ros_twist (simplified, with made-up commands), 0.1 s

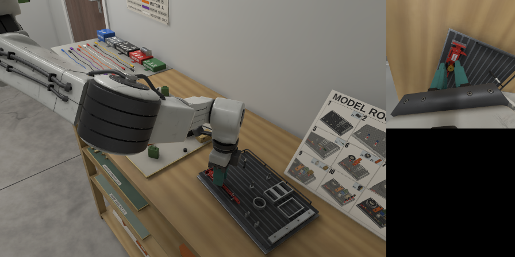R 711 -318 54, 0 0 -100, 93 37 0, 22. Base. Camera 270 -661 649, 55 58 -60, 74 -67 3

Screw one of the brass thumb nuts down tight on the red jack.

twist: {linear: {x: 0.000, y: 0.000, z: 0.000}, angular: {x: 0.00, y: 0.00, z: 2.18}}
gripper: {position: 0.022}
cmd_vel: {linear: {x: 0.000, y: 0.000}, angular: {z: 0.00}}
